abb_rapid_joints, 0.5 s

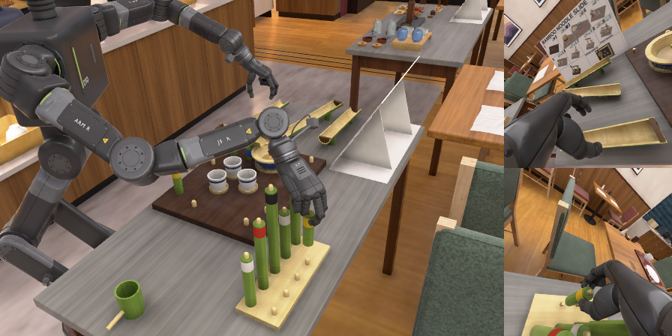R joints 58 26 -35 59 10 -86 64, 644 -376 166, 0 0 -100, 59 -81 0, 19, tips 15 30 124, 24 62 126, 6 65 125, -10 40 58, -21 40 53. L joints 91 63 -114 88 76 -30 22, 539 377 138, 0 0 -100, -98 21 0, 60, tips 15 -9 125, 23 -84 125, 7 -85 126, -10 -40 66, -21 -39 59. Torso joints 326. Base. Camera 566 -1156 801, -5 84 -54, 100 1 -6
T_ROB_R: MoveAbsJ [57.5,25.8,-35.1,58.9,10.2,-86.3,64.5], vmax, fine, tool0;
T_ROB_R: g_MoveTo 18.7;
T_ROB_R: Set_thumb [14.8,29.9,124.2];
T_ROB_R: Set_index [24.1,62.5,125.6];
T_ROB_R: Set_middle [6.1,64.5,125.2];
T_ROB_R: Set_ring [-9.6,40.4,57.9];
T_ROB_R: Set_little [-21.3,40.3,52.7];
T_ROB_L: MoveAbsJ [90.6,63.4,-113.5,87.9,75.8,-30.5,22.4], vmax, fine, tool0;
T_ROB_L: g_MoveTo 60.2;
T_ROB_L: Set_thumb [15.2,-9.1,124.8];
T_ROB_L: Set_index [23.5,-84.0,125.5];
T_ROB_L: Set_middle [6.7,-84.5,125.7];
T_ROB_L: Set_ring [-10.2,-40.0,65.8];
T_ROB_L: Set_little [-21.1,-39.0,59.3];
Set_torso [325.9];
Set_base [0.0,0.0,0.0];

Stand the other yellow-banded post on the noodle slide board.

T_ROB_R: MoveAbsJ [67.7,20.3,-36.8,60.7,15.4,-90.6,51.3], vmax, fine, tool0;
T_ROB_R: g_MoveTo 4.1;
T_ROB_R: Set_thumb [15.9,42.5,120.5];
T_ROB_R: Set_index [22.8,56.4,124.0];
T_ROB_R: Set_middle [6.0,58.8,123.3];
T_ROB_R: Set_ring [-10.6,41.9,56.1];
T_ROB_R: Set_little [-21.3,40.9,51.9];
T_ROB_L: MoveAbsJ [90.6,63.5,-113.5,87.9,75.8,-30.5,22.4], vmax, fine, tool0;
T_ROB_L: g_MoveTo 60.3;
T_ROB_L: Set_index [23.5,-84.2,125.5];
T_ROB_L: Set_middle [6.7,-84.7,125.7];
T_ROB_L: Set_ring [-10.2,-40.1,65.7];
T_ROB_L: Set_little [-20.8,-38.9,59.4];
Set_base [-0.1,0.3,0.0];
